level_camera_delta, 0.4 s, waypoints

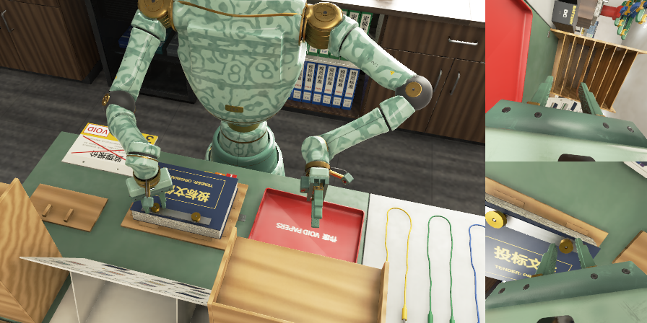R -245 1066 775, 0 100 1, -93 0 -37, 36. L 189 1003 689, -10 20 -98, -3 -98 -20, 50. Base. Camera 1147, 0 75 66, 100 0 0

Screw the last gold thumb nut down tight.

R500500500499415499464 L500500500 B500500500
